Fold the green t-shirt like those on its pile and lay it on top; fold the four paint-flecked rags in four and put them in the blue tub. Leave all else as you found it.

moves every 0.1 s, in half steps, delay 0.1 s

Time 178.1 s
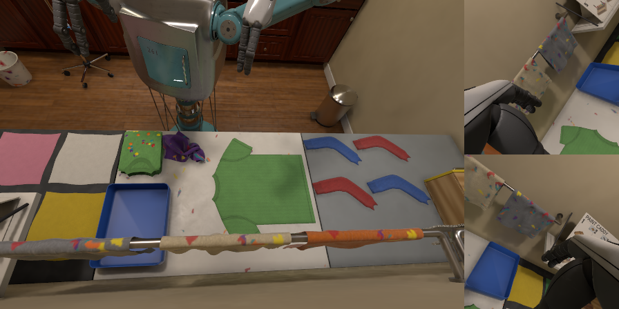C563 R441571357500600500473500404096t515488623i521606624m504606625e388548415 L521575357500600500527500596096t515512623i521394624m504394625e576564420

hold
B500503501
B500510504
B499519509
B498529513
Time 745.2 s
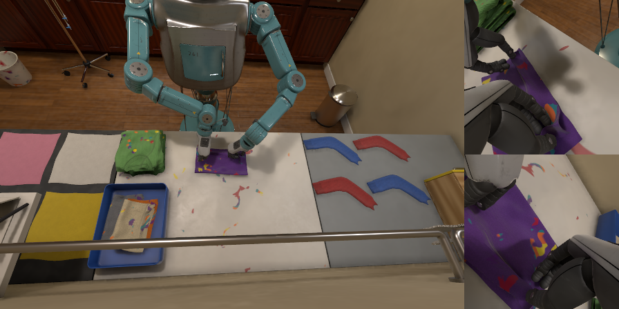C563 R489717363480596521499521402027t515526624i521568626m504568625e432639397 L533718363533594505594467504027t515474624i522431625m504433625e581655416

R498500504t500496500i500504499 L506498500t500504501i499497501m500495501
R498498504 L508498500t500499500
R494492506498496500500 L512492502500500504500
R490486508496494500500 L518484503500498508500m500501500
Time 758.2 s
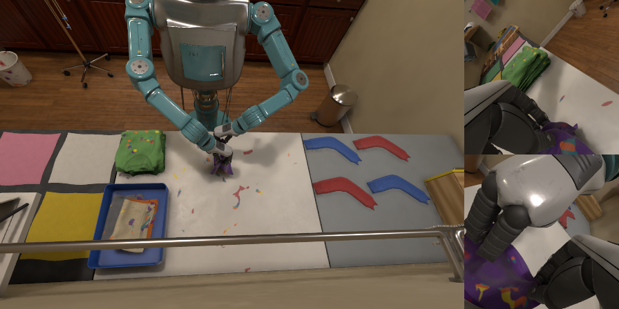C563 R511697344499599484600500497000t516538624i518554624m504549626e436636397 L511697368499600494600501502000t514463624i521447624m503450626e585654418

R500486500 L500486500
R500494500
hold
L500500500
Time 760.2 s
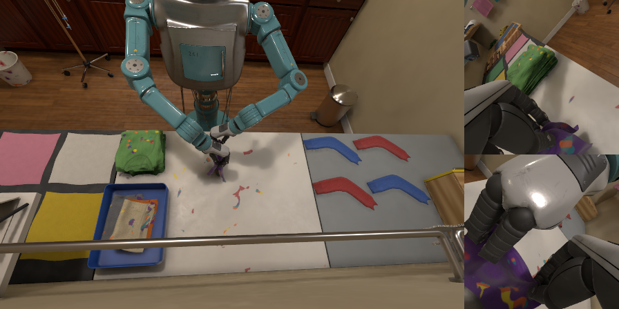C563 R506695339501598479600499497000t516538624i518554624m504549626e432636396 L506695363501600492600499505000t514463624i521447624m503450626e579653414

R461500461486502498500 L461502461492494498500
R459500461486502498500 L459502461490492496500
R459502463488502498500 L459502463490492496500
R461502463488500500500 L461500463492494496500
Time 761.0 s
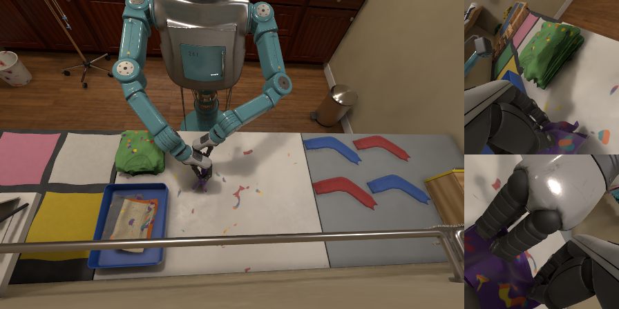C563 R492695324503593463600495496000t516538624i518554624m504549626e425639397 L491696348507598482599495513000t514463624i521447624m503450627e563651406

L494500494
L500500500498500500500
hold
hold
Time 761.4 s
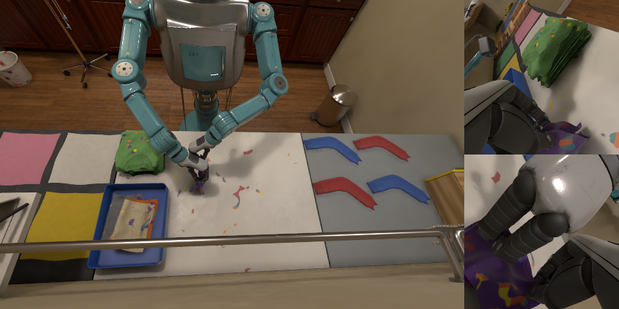C563 R490695322503592461600495496000t516538624i518554624m504549626e425640397 L489696345508598480599495515000t514463624i521447624m503450627e560650406

hold
B502497500
B509491500
B517482501
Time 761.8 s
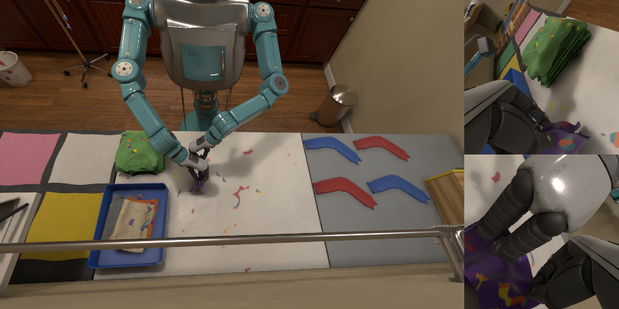C563 R489695321503592461600495496000t516538624i518554624m504549626e423640395 L489696345508598480599495515000t514463624i521447624m503450627e559650404

B526473502
B533466502
R498502498 B538460502
B541457502
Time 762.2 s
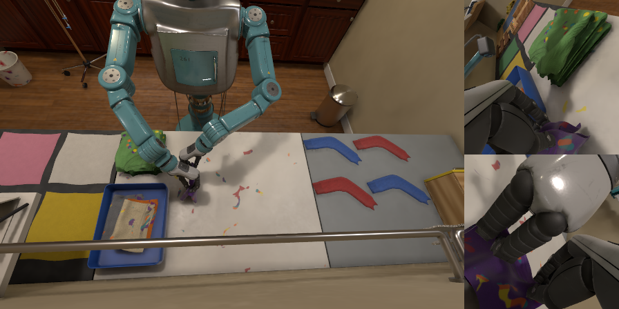C563 R478695308503592461600495496000t516538624i518554624m504549626e410640381 L477696332508598480599495515000t514463624i521447624m503450627e545650390

B543455502
B543456502
B540458502
B535463502
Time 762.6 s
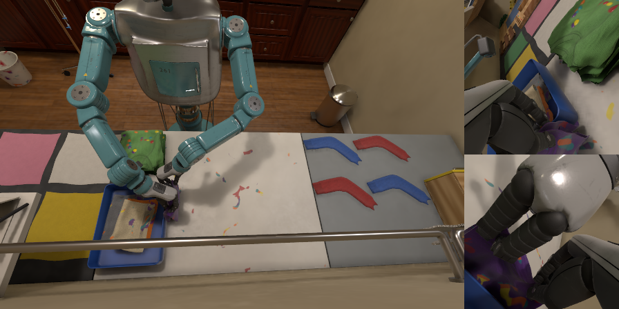C563 R460695289504592461600495497000t516538624i518554624m504549626e392640361 L459696312508598480599495516000t514463624i521447624m503450627e527650371

Lt506465483 B529469501
B522477501
B513486501
L502498502
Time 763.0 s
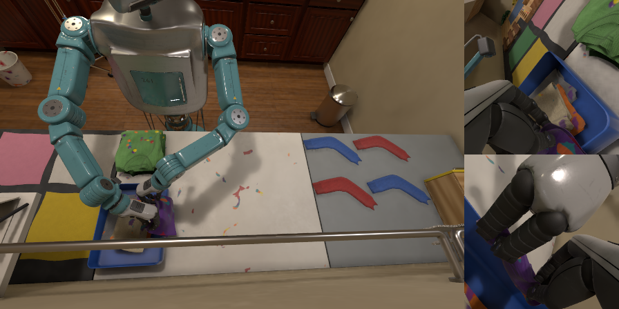C563 R448695276504592461600495497000t516538624i518554624m504549626e382640350 L447696300509598480598495516000t514463624i521447624m503450627e517650361

hold
hold
hold
hold
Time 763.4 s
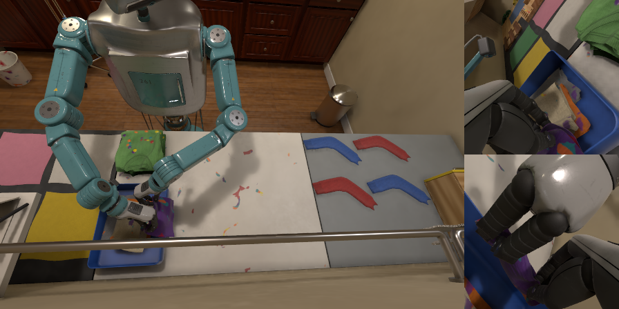C563 R449695276504592461600495498000t516538624i518554624m504549626e383640350 L448696300508598480598495517000t514463624i521447624m503450627e517650361

hold
hold
hold
hold
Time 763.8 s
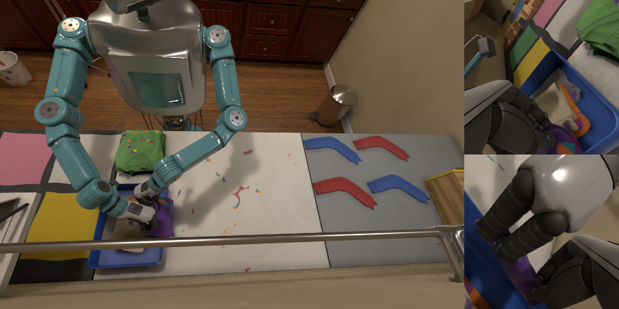C563 R448695276504592461600495497000t516538624i518554624m504549626e382640350 L447696300508598480598495516000t514463624i521447624m503450627e517650361

R500500500
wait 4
R492504500500500498500 L492504500500500498500
R482508497 L482508499500500496500
R476512497500500496500 L476510497500500496500
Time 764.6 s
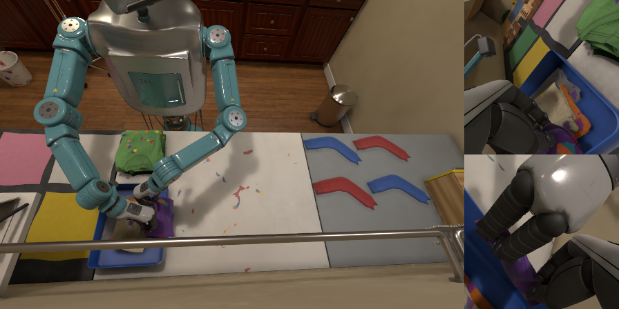C563 R447696276505592461600494497000t516538624i518554624m504549626e381641350 L446696300510598480598494516000t514463624i521447624m503450627e515650361

R476512497498500496500 L476512497500500496500
R476514499498502496500 L476514499500500496500
R474516497500502496500 L474516499502500496500
R474518497500500496500 L474516497502500496500
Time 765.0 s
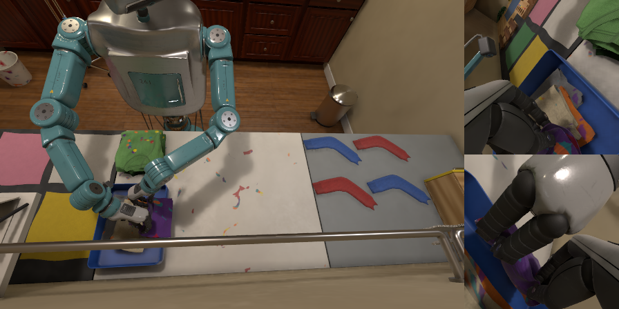C563 R442698275507592461600491497000t516538624i518554624m504549626e376643351 L441699299512597481598491516000t514463624i521447624m503450627e509650360

R474518499500500496500 L474518497500500496500
R474518499500500496500 L474518499500500496500
R474520499500500496500 L474520501500500496500
R476522499 L476522499500500496500
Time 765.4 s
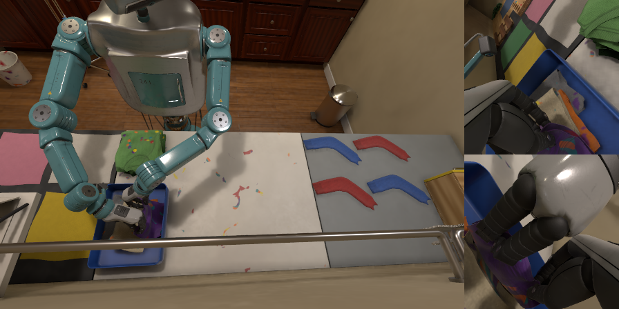C563 R436702275510592461599488497000t516538624i518554624m504549626e373647352 L435703299515597482598488516000t514463624i521447624m503450627e502651359

R478522499498500496500 L476522499
R476520499 L476520499500500498500
R474518497500500498500 L476518499500500496500e470490501
R476516499500500498500 L476516499e470488499
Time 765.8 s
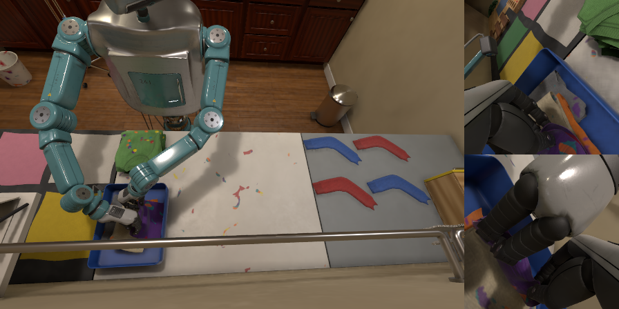C563 R431707275512591460599486497000t516538624i518554624m504549626e371650354 L430708299517597482598486516000t514463624i521447624m503450627e495650360

R478514499 L478514499e470492501
R480512499500500498500 L478514499500500498500e470494503
R480510499 L482510499e472492501
L488506500
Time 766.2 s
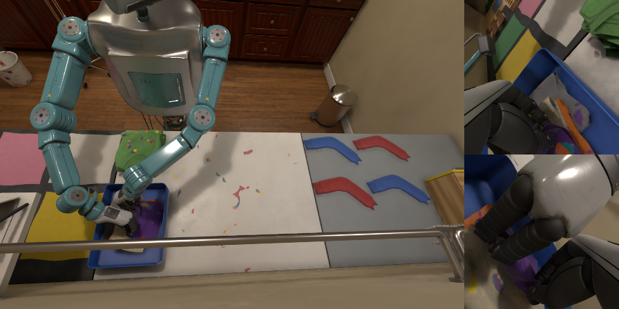C563 R427709275513591461599485497000t516538624i518554624m504549626e369652355 L426710299519597482597484516000t514463624i521447624m503450627e489649360

R496502498
hold
R500500500
hold
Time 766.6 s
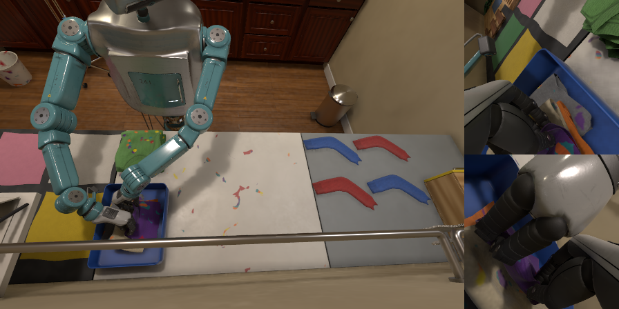C563 R427709275513591461599485497000t516538624i518554624m504549626e369652355 L426711299519597482597484516000t514463624i521447624m503450627e488649360

hold
hold
R498500498t503531485i502484493m501489493 L496502500t505469486i499517492m503512493
R494500498500498500500t501515494i502496498m500500497 L492502500t503484494i500505497m502500497
R490500500t498495499i501509501m500515501 L488502500500500502500t502503499i500491500m501488499e490492500
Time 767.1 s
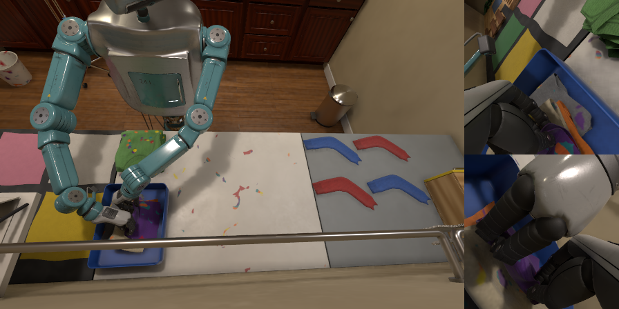C563 R426709275513591461599485497000t519538624i522554624m504549626e369652355 L425711299519597482597484516000t514463624i521447624m501450626e487649360

R490500502500498502500t496488500i498513501m500514500 L488502500t501511500i500486501m501485499e490492500
R488500500t496484500i499514501m501516499 L488502500498500502500t501514501i500486501m502485499e490494500
R490500500500498502500t498489501i500508501m500508499 L486502500500500502500t500510501i500491501
R488498500500500502500t500496500i500502500 L488500498500500504500t500503500i500498500m501496500
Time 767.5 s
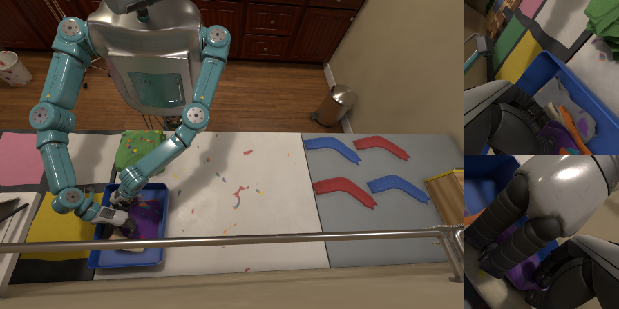C563 R424709275512591461599486498024t515527624i521567625m504566625e368651355 L423711299517597482598485516024t515473624i521433625m503434625e484647360

R488498502500500504500m500500501 L486500500
R490496500500500504500t500501500i500499500m500499500 L488500500498500504500m500501500
R490496502 L488498500m500501500
R492498502500500502500 L492498500500500502500
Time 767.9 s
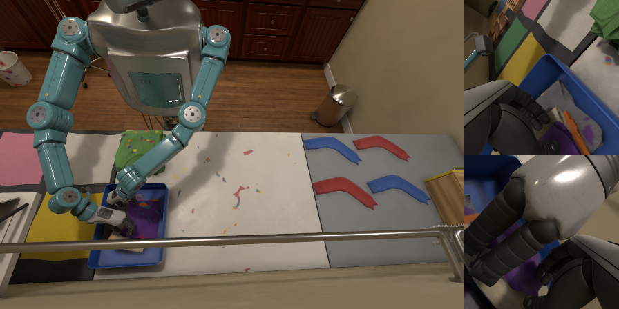C563 R422709275511591461599488499027t515526624i521568625m504568626e367651355 L420711299515597481598488516027t515474624i521432625m504432625e483647361

R492496502500500504500 L492496500500500502500
R492486502500502504500 L492486502500498504500
R492474504500504504500 L492474504500496504500
R494470508e472476499 L494464508
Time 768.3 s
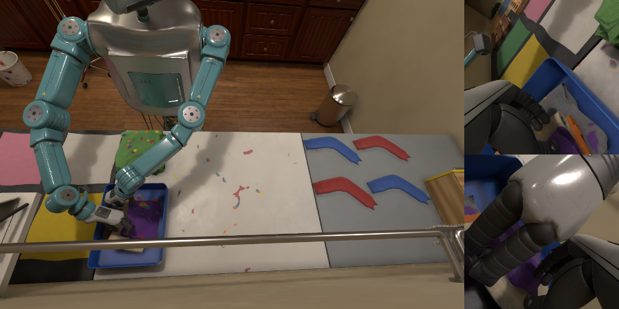C563 R420708275508591460599490498026t515526624i521567625m504567625e364650355 L418710299513597481598490516026t515474624i521433625m504433625e482647361

R500468512e472474499 L500462512
R503470518 L503464518
R507470524 L509464524
R511470526 L513466528500500502500
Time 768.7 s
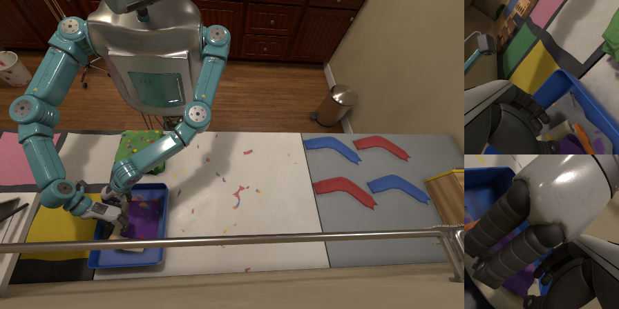C563 R420700278507591460600491497026t515526624i521567625m504567625e356644356 L418702302513597481598491518026t515474624i521433625m504433625e491644358

R515472527 L517468529
R519474527 L519470527500500500500
R521476525502500500500 L521474527
R523478523 L523478525
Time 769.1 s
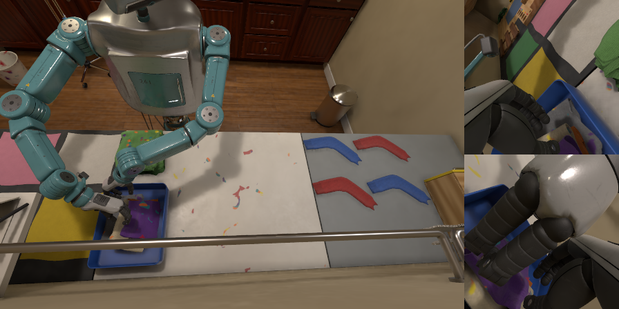C563 R423695284507592460600491497026t515526624i521567625m504567625e352640356 L421695307512597481598491518026t515474624i521433625m504433625e501642357

R521482521 L523482521
R514490514 L514488512
hold
hold
